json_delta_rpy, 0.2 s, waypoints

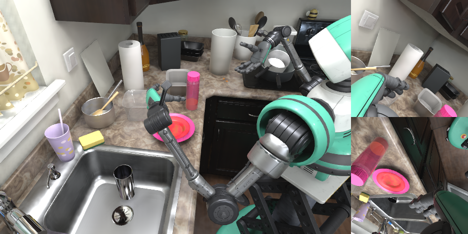R 440 -47 1232, 22 97 11, -12 14 -98, 96, tips 15 -9 124, 21 103 125, 4 103 125, -13 104 122, -28 102 103. L 424 345 1203, 30 -90 -32, -95 -29 -6, 96, tips 15 12 123, 21 -106 124, 4 -106 125, -13 -107 122, -28 -104 102. Camera -173 760 1669, 63 -47 -62, -59 -81 1

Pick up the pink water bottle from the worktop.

{"right": {"position": {"x": 6.4, "y": 8.8, "z": -6.8}, "rotation": {"roll": -0.4, "pitch": 20.4, "yaw": -2.6}, "thumb": {"thumb_x": -0.1, "thumb_y": -0.1, "thumb_z": 0.4}, "index": {"index_x": 0.0, "index_y": 0.0, "index_z": 0.3}, "middle": {"middle_x": 0.0, "middle_y": -0.2, "middle_z": 0.0}}, "left": {"position": {"x": 40.2, "y": -39.1, "z": -24.6}, "rotation": {"roll": 4.4, "pitch": 1.3, "yaw": -5.9}}}
